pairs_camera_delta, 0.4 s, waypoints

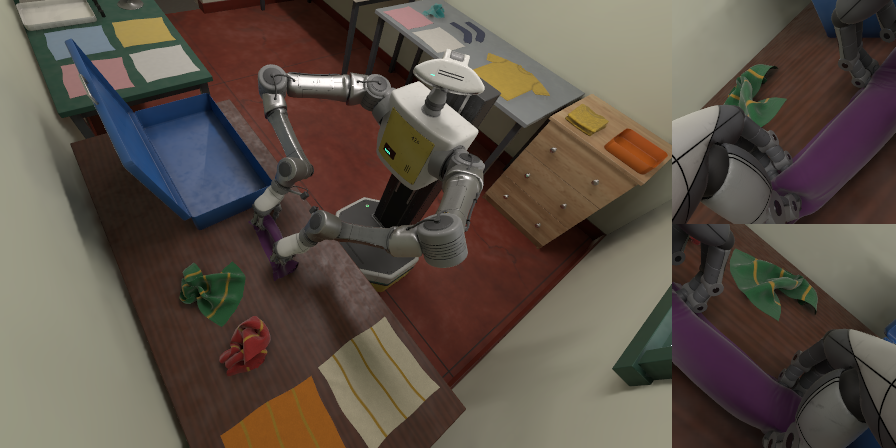R -249 -8 1110, -15 53 83, -76 47 -44, 31, tips 15 28 134, 26 77 136, 7 73 134, -11 46 60. L -173 115 1045, -15 52 84, 94 -18 28, 11, tips 17 -40 132, 25 -67 135, 7 -67 134, -11 -47 60. Base. Camera 1776, 14 -53 -84

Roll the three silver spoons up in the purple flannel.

R: position x=+8 y=-12 z=-14 rotation rx=+2.5 ry=+3.8 rz=-2.5 grip=-17 thumb thumb_x=+1 thumb_y=+7 thumb_z=-2 index index_x=-1 index_y=-5 index_z=-1 middle middle_x=+0 middle_y=-2 middle_z=+0 ring ring_x=+0 ring_y=+0 ring_z=+0 | L: position x=+7 y=-12 z=-14 rotation rx=+2.2 ry=+3.7 rz=-2.0 grip=-4 thumb thumb_x=-1 thumb_y=-3 thumb_z=+0 index index_x=+0 index_y=+2 index_z=+0 middle middle_x=+0 middle_y=+1 middle_z=+1 ring ring_x=+0 ring_y=+0 ring_z=+0 | base forward=+0 left=+0 turn_left=+0.0
